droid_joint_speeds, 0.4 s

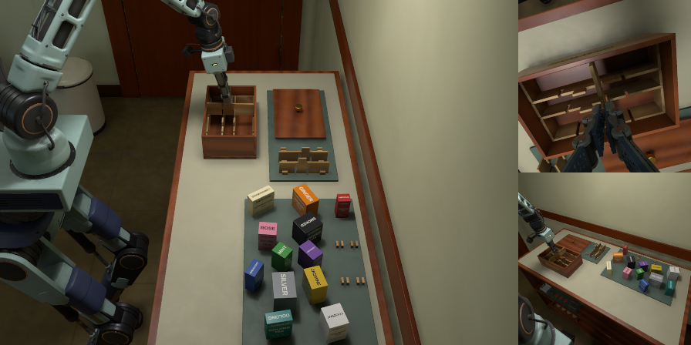R joints -49 39 -7 97 -6 36 50, 455 368 129, 19 1 -98, 1 100 1, 4. Torso joints 369. Base. Camera 528 -906 1077, 1 71 -71, 100 -1 1

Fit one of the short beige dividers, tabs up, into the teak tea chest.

[0.00, 0.01, 0.00, -0.01, 0.00, -0.01, 0.00, 1.00, 0.000, 0.000, 0.000, 0.000]
